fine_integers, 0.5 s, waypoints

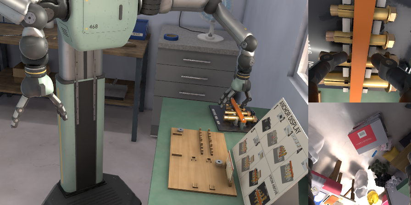R 381 -358 249, 0 0 -100, 0 100 0, 126, tips 0 -75 145, 23 74 147, 0 74 147, -23 74 147. L 369 609 72, 3 -1 -100, 54 84 0, 30, tips 0 24 144, 23 -82 143, 0 -24 146, -23 -83 143. Camera 1330 -633 788, -72 54 -44, 57 82 8
38142,-35796,24853,-1,-31393,3,12610,0,-7530,14509,2303,7362,14674,0,7362,14674,-2303,7362,14674,36855,60906,7220,8769,29877,-74,3023,0,2443,14399,2303,-8181,14270,0,-2351,14587,-2303,-8287,14299

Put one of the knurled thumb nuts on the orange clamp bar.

38101,-35811,24856,1,-31395,-30,12610,0,-7528,14510,2303,7360,14675,0,7360,14675,-2303,7360,14675,39515,56856,9773,7291,30385,-43,3860,0,2878,14494,2303,-10193,12899,0,-2794,14681,-2303,-10248,12923
